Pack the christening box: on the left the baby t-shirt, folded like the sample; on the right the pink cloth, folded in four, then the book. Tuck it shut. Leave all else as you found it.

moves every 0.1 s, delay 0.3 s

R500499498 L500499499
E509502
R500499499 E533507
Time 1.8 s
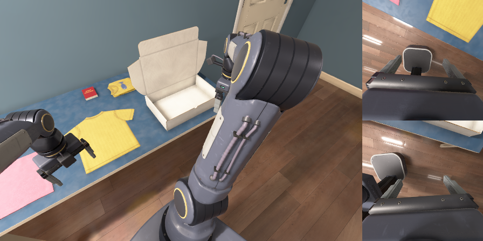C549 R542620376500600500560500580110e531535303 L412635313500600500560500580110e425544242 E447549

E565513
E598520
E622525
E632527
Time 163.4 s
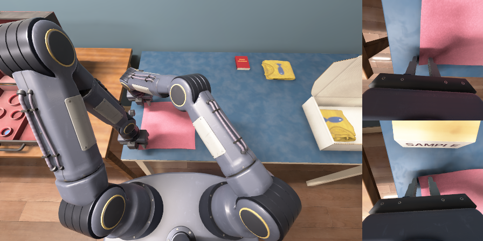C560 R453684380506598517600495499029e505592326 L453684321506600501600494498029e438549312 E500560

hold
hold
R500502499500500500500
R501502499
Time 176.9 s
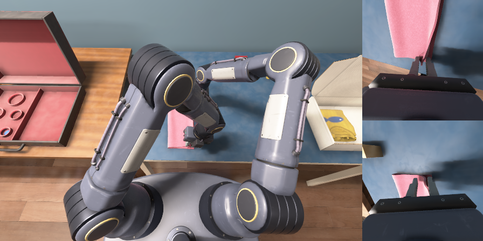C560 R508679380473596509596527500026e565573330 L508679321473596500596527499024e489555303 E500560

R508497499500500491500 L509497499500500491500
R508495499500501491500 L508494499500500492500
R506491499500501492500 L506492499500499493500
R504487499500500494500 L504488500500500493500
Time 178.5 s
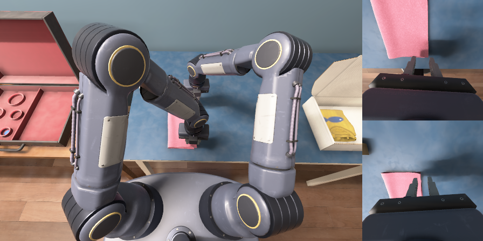C560 R516672380500600509600500507026e554564326 L511672322503600500600497491042e471546305 E500560

R505493499500487502500e517503499 L484494503501513498500
R504494498500487502500e515502499 L483494504501514498500
R503494498500487502500 L484494505501513497500
R503494499501486503500 L484495505501514497500
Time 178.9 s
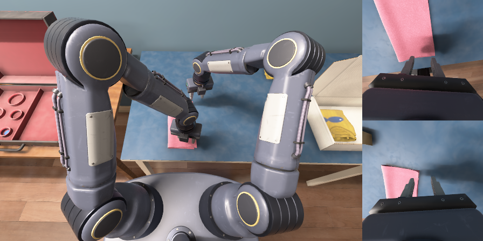C560 R518669380495599509597503524044e560564325 L504669323507600501596494474043e462544305 E500560

R503496499501485503500 L485496506501515497500
R502497498500485502500 L486497506501515497500
R500498498500485502500 L487499507502515497500
R499499495501484502500 L487500508502516498500
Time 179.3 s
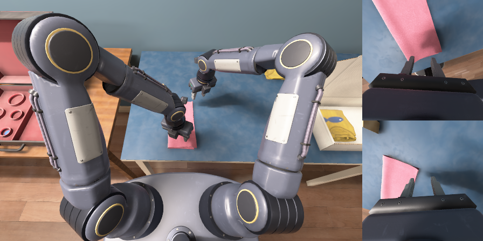C560 R520667379490599507590506543044e567565324 L497667325511599501589490455043e450544306 E500560

R499500492502484502500 L487500510503516498500
R498500489502485501500 L488500512503515498500
R498501486502484501500 L489500513503515498500
R497501484502484502500 L489501514503515498500
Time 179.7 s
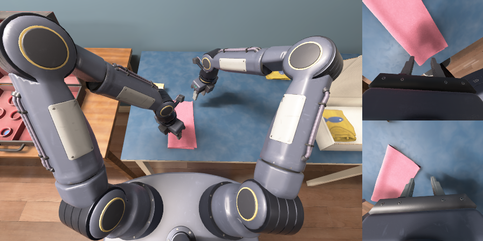C560 R520666378485599505577509564044e571567324 L491666329515599500575488434043e440546308 E500560

R497502482502485502500 L490502514503515498500
R496501481502485501500 L491502514503515498500
R496501482501485501500 L493502514503515499500
R495502481501485501500 L494502514503515499500
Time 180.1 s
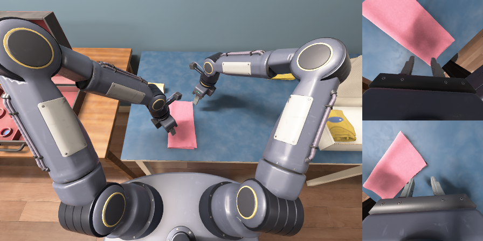C560 R519667373481598504559508580044e575567322 L486667335518598500557490418043e431549310 E500560

R496503481502486501500 L496502513503514498500
R496503483502487501500 L498503512503513498500
R495504484502488501500 L500504511503512499500
R493507484502488501500e503506502 L503507510503512500500
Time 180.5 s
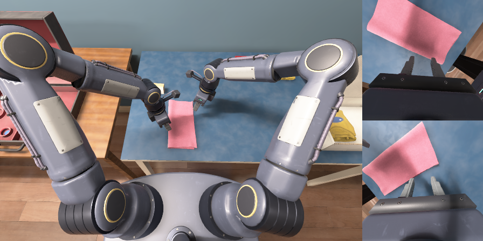C560 R517668365479598502538507592044e578566321 L483668341521598500536492407043e425554313 E500560

R492509484502488500500 L505510508503512500500
R492511485502490500500 L506511508503510500500
R491512486502491500500 L507511508502509500500
R492512487502491500500 L508511506502508500500
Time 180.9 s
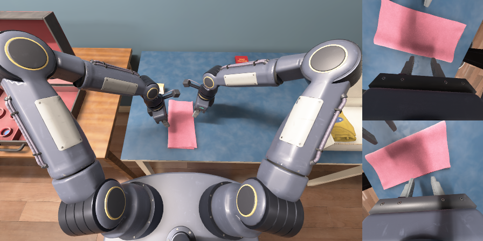C560 R515670358477597501520504598044e580567321 L483670347522597500517496402043e422559316 E500560

R493510489502493500500 L507510505502507500500
R496505492501496500500 L504505502
L501501500501501500500
R500499499
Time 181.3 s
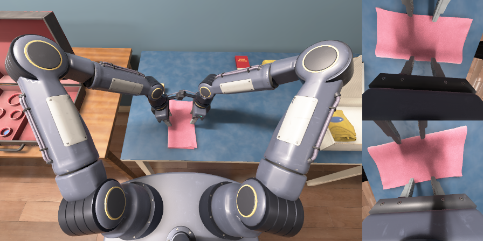C560 R511675352477597500505501600044e578568323 L486675350522597500502499400043e424564321 E500560

hold
R500500500500500500508 L500500500500500500508
R500502499 L500502499
R499505499 L501505499
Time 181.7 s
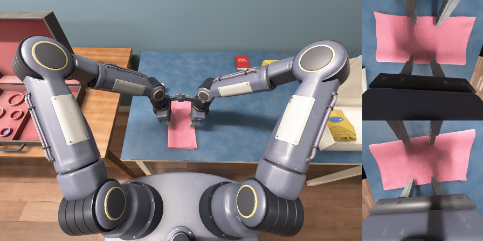C560 R510677351477597500501500600044e577569323 L487677351522597500499500400043e425565323 E500560

R499507499 L502507499
R499508500 L502508500
R499508500 L502509499
R499508500 L502509499
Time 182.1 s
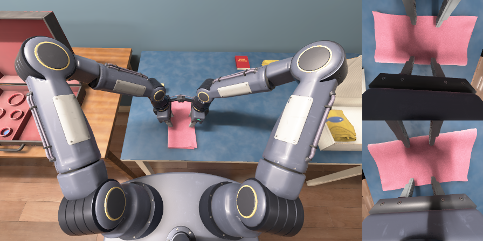C560 R510678351477597500501500600047e576569324 L487678351522597500499500400046e425566323 E500560

R499507500 L502508499
R499508500 L502508499
R499507500 L501507499
L501506499499500499500
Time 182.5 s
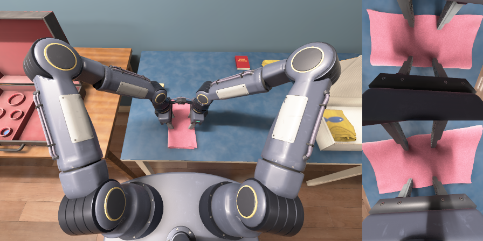C560 R510682351477597500501500600052e575571326 L488682351522597500499500400051e427568325 E500560

R500505499 L500505499
R501503499 L500504499
L500503499500500500500
R501503499 L500502499
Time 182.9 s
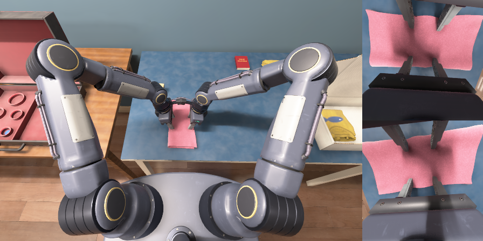C560 R509683352478597500501500600051e574572327 L488683352523597500499500400051e427569327 E500560

R501502499
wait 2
R501502499500500499495 L500502499500500500495
hold
R501502499500500500490 L499502499500500500490
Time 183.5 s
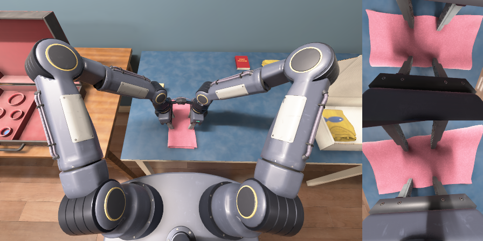C560 R510682351477597500501500600052e575572326 L488682352523597500498500400051e427569326 E500560

hold
R501503499
hold
R501502499
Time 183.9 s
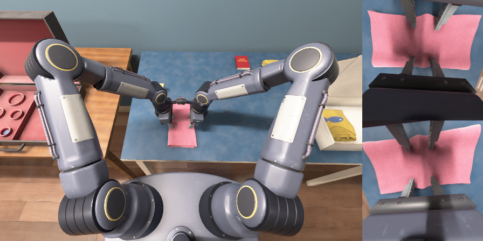C560 R510682351478597500501500600042e574572326 L488682352523597500498500400042e427569326 E500560

L500503499
hold
hold
L499502499
R501503499
hold
hold
R501502499 L500503499
hold
hold
R501503499 L499502499
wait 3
R501502499 L500503499
hold
L499502499
R501503499
hold
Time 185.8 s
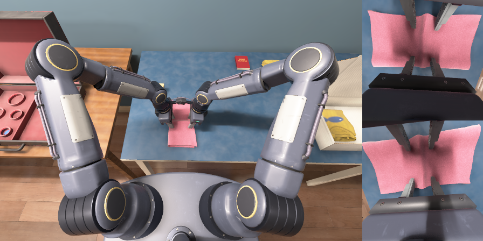C560 R510682351477597500501500600042e575572326 L488682352523597500498500400041e427569326 E500560

hold
hold
L500503499
hold
R501502499
hold
L499502499
R501503499
hold
hold
L500503499
hold
R501502499
hold
R501503499
L499502499
hold
hold
R501502499
L500503499
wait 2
R501503499
L499502498
hold
L500503499
R501502499500500500495 L500503499500499500495
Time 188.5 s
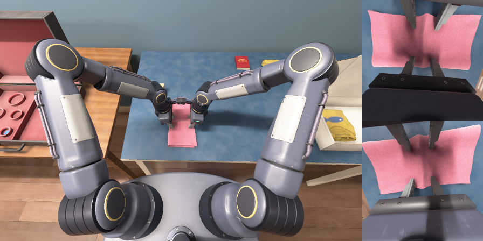C560 R510682352477597500501500600042e575572327 L488682352523597500498500400041e427569326 E500560

hold
hold
R501503499 L499502499
R501503498500500499497
L499502498499500500497
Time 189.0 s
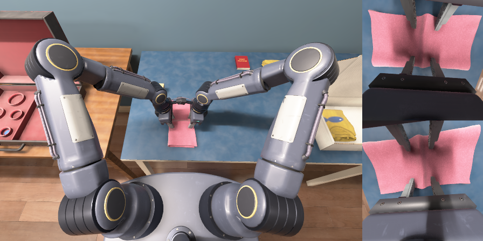C560 R510682352477597500501500600040e575572326 L488682352523597500499500400041e427569326 E500560

L499503498
hold
R501502498500500500497 L500502499500500500497
hold
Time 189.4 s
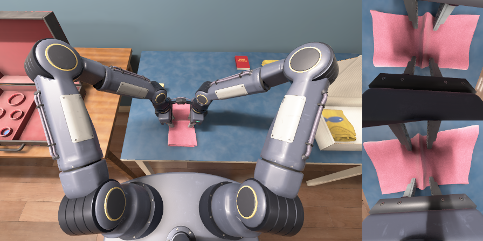C560 R510682351478598500501500600034e574572326 L488682352523597500499500400034e427569326 E500560

R501503499
hold
R501503499500500500495 L499503499500500500495
hold
R501502498500500500497 L499503498500500501497
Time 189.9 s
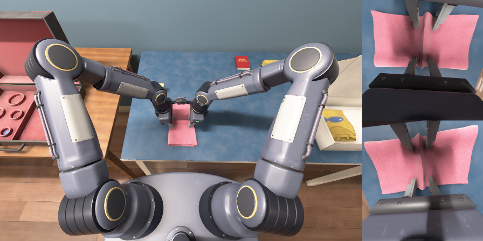C560 R510682351478597500501500600031e574572326 L488682352523597500499500400031e427569326 E500560

hold
R500503499500500500497 L499502498500500500497
hold
L500503499
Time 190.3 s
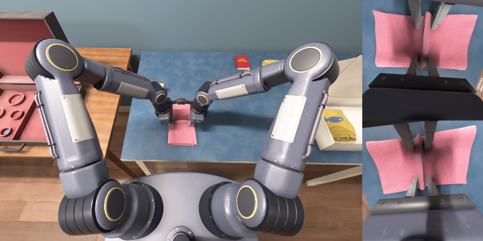C560 R510682351477597501501500600024e575572326 L488682352523597500499500400024e427569326 E500560

R501502499
R501502499500501499494 L500502499499500500494
hold
R500503498500500500500 L499503498
hold
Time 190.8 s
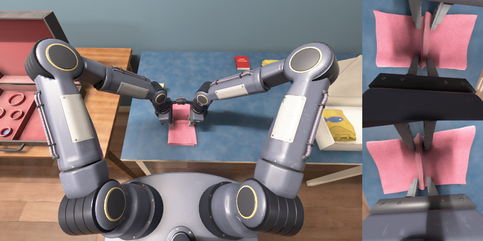C560 R510682352477597501501500600022e575572326 L488682352523597500499500400022e427569326 E500560

R501502499500500500492 L499502498500500501493
hold
R501503499 L499503499500500500500
hold
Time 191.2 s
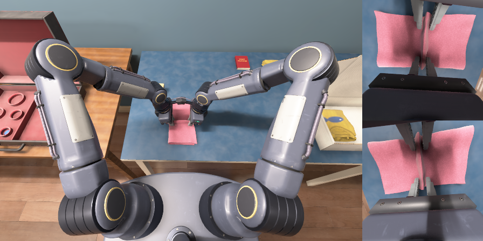C560 R509682351478597501501499600017e574572326 L488682352523597500499500400017e427569326 E500560

R501502499500500500494 L499503498500500500494
R501503499500500500494 L499503499500500500494
L499503498499500501495
R501502499 L499503498499500501495
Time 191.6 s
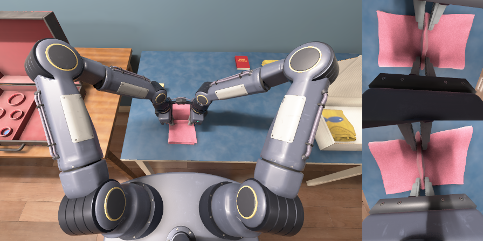C560 R509682352478597501502499600011e574572326 L488682352523597500499500400012e427569326 E500560

L499503498500500500495
hold
R501503499
hold
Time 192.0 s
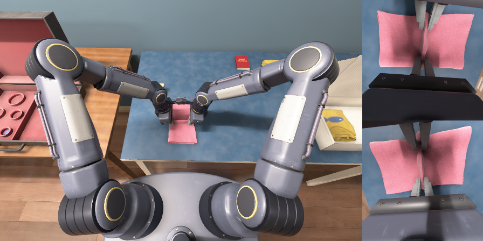C560 R509682351477597501502499600008e574572326 L488682352523597500499500400009e427569326 E500560

L499502498
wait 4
R501498499 L499498498
R501493499 L499493498
R501489498 L500489499
R501486498 L500486499
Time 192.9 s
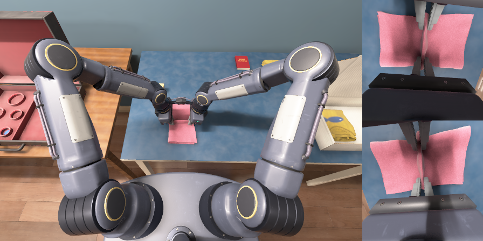C560 R509682351477597501502499600008e574572326 L488682352523597500498500400008e427569326 E500560

R501484499 L500483499
R500482499499499500500 L499482499500499501500
R500481499 L499482499
R500481499 L500481499
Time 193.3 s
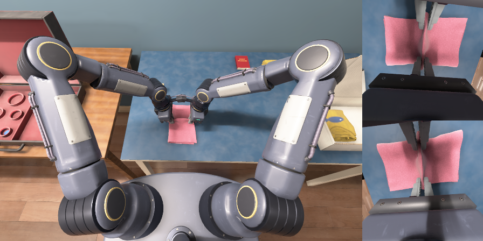C560 R510677351478597501502499600008e575569324 L488677351523597500499500400008e426566324 E500560

R500479499 L500479499
R500479498 L500479499
R500478499 L500478499
R500478499 L500478499
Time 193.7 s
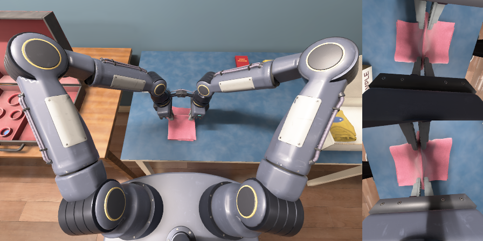C560 R510669351477597500501500600008e577565321 L488669351522598500499500400008e425562320 E500560

R500478499 L500478499
R500477499 L500477499499500500500
R500477498 L500477498
R500476499 L500477499
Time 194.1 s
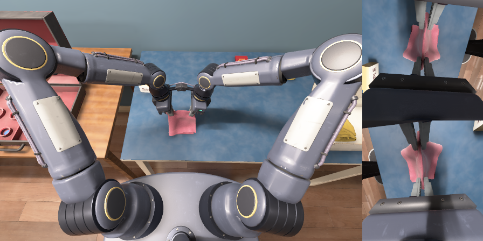C560 R510659351477597500501500600008e579560316 L488659351522598500499500400008e423557315 E500560

R500477498 L500477499
R500478498 L500478499
R500478499 L500478498
R500479498 L500479498
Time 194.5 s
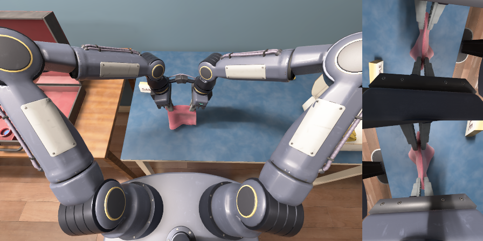C560 R510649351478597500501500600008e580556312 L488649351522598499499499400008e422553311 E500560

R500479498 L500479498
R500481498e502497496 L500480498
R500481499 L500481499
R500483499 L500483499
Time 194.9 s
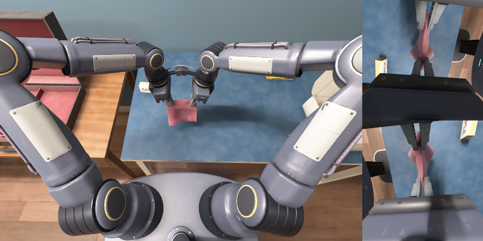C560 R510640350478597500501500600008e580552307 L488640351522598499499499400008e421550306 E500560

R499484498 L500484499
R500485498 L500485498
R500487498 L500487498
R500489498 L500489499
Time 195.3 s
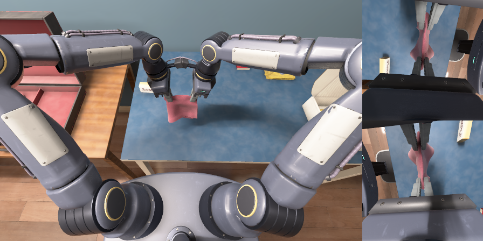C560 R509632350477597500501500600008e581550304 L488632350522598499499499400008e420547303 E500560

R500493499 L500493499
hold
hold
hold
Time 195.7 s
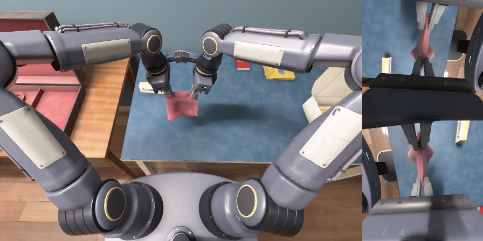C560 R509627350477597500501500600008e581548302 L489627350522598499499499400008e420546301 E500560

hold
hold
hold
hold
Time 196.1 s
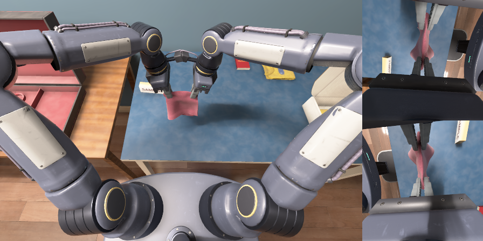C560 R509627350478597500501500600008e581548302 L489627350522598499499499400008e420546301 E500560

hold
hold
hold
hold
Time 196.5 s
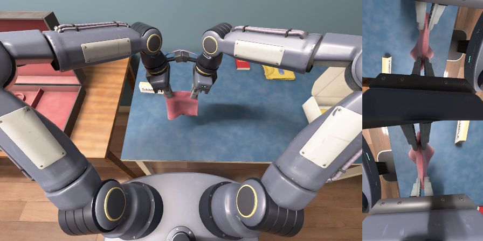C560 R509627350478597500501500600008e581548302 L489627350522598499499499400008e420546301 E500560

B500498500
B500494500
B500489500
B500483500
B500478500
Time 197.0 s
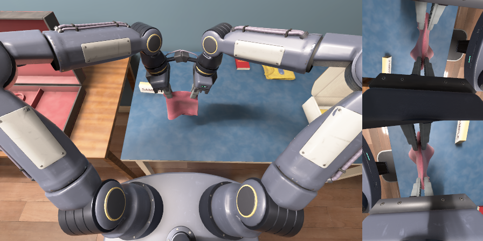C560 R510627350478597500501500600008e581548302 L489627350522598499499499400008e421546301 E500560

B500473500
B500469500
B500464500
B500459500
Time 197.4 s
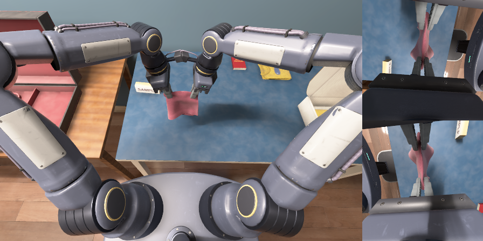C560 R510627350478597500501500600008e581548302 L489627350522597499499499400008e421546301 E500560

B501455501
B501452500
B500447500
B500444500
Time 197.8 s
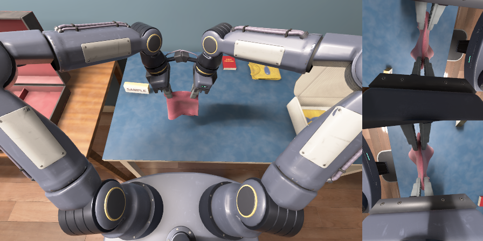C560 R510627350478597500501500600008e582548302 L489627350522597499499499400008e421546301 E500560

R500499498 B500440501
B500437500
B500434500
B501433500
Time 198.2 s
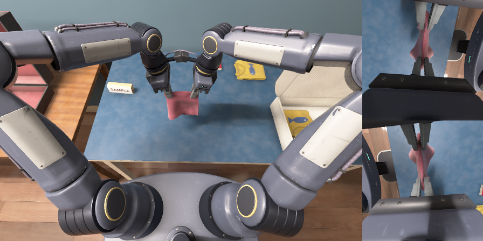C560 R510627350478597500501500600008e581548302 L489627350522598499499499400008e421546301 E500560

B501430500
B500429500
B500426501
B500427501
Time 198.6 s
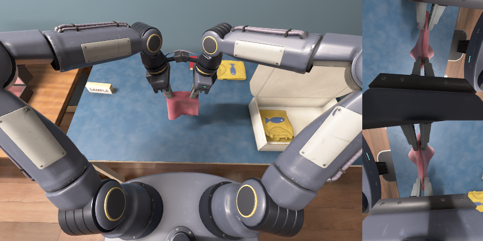C560 R510627350478597500501500600008e581548302 L489627350522598499499499400008e421546301 E500560

B500427500
B501426500
B501427500
B500428500
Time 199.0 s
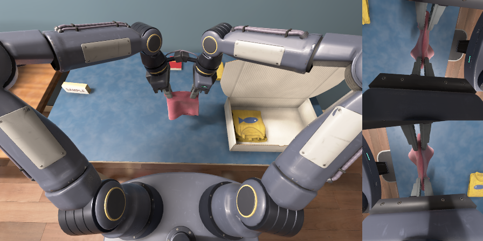C560 R509627350477597500501500600008e581548302 L488627350522598499499499400008e420545301 E500560

B500427500
B500430500
B500431500
B501434500
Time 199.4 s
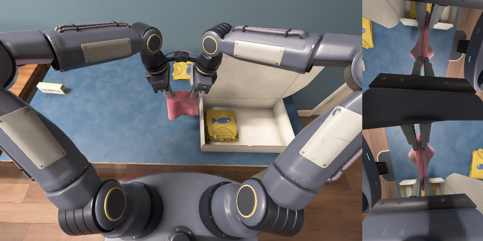C560 R510627350478597500501500600008e581548302 L489627350522598499499499400008e421546300 E500560

B501436501
B500437501
B500442500
R499499498500500499500 L498499498501499500500 B500445500
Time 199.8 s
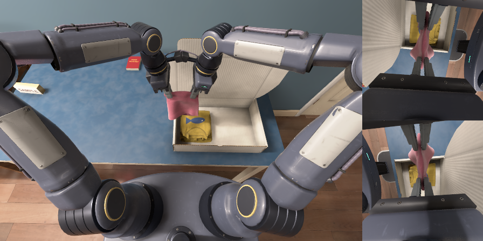C560 R509627350477597500501500600008e581548302 L488627350522598499499499400008e420546301 E500560

B500447500
B500452500
B500455500
B500460500
